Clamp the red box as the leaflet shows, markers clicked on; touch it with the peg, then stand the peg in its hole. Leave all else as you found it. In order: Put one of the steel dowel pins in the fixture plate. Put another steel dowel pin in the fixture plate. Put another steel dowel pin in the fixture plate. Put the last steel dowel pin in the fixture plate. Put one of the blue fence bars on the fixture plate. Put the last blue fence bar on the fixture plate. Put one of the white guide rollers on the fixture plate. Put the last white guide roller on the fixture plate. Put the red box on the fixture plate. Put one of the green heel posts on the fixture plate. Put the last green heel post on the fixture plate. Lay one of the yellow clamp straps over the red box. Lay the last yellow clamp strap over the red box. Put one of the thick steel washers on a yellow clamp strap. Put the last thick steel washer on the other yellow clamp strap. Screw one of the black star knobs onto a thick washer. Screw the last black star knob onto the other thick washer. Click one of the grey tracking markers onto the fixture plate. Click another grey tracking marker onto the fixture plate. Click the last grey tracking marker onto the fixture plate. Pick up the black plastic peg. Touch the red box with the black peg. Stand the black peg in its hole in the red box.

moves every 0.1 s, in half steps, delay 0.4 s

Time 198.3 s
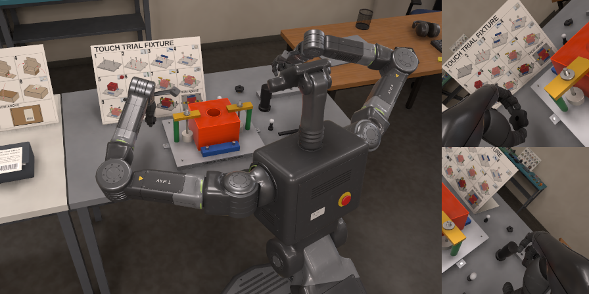C542 R566718589500600500447500585040t515509616i515584616m506544574r491540566l478539559e657686566 L452733550500600500518500402033t515478624i524430625m506430625r490457556l478458551e440711453

L573476518500490500500e521474552
L549504511e511496530
L521512502e506500515
L506508499499498498500
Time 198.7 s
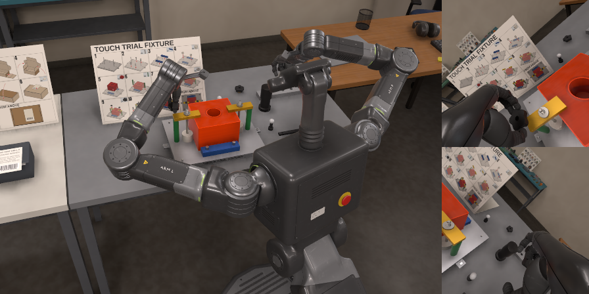C542 R566718589500600500447500585040t515509616i515584616m506544574r490540566l478539559e657686566 L473723556500600500527500404033t515478624i524430625m506430625r490457556l478458551e444703467

hold
hold
hold
hold
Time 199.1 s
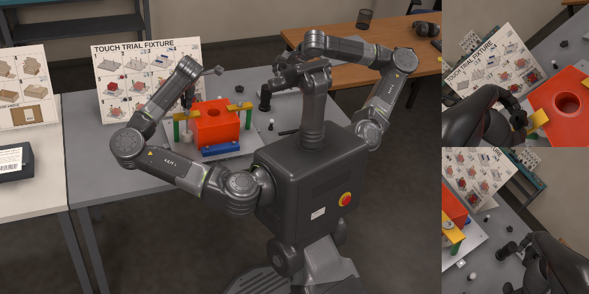C542 R566718589500600500447500584040t515509616i515584616m506544574r490540566l478539559e657686566 L479724557500600500530500405033t515478624i524430625m506430625r490457556l478458551e446702472

L498498496
L497498497
L497498497
hold
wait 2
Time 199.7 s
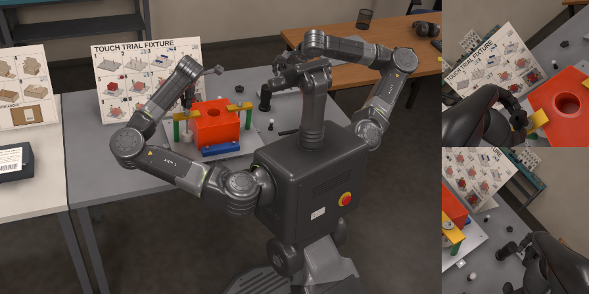C542 R566718589500600500447500585040t515509616i515584616m506544574r491540566l478539559e657686566 L479724557500600500530500405033t515478624i524430625m506430625r490457556l478458551e445702471

L500498496501500502500
L502500495
L502502495501500502500
L502506495
L501510497
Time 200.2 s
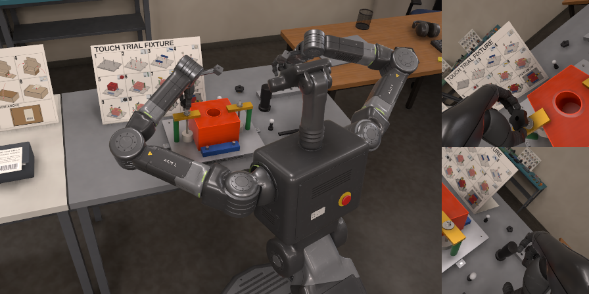C542 R566718589500600500447500585040t515509616i515584616m506544574r490540566l478539559e657686566 L479724557500600500530500405033t515478624i524430625m506430625r490457556l478458551e445703471

L501512497
L499510498
L499510498
L501510497
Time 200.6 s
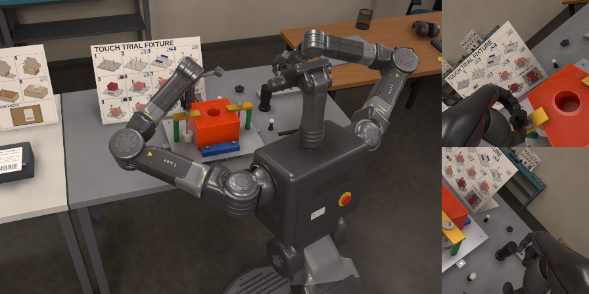C542 R566718589500600500447500585040t515509616i515584616m506544574r491540566l478539559e657686566 L479725557499600500530501405033t515478624i524430625m506430625r490457556l478458551e445703471

L501508497
hold
hold
hold
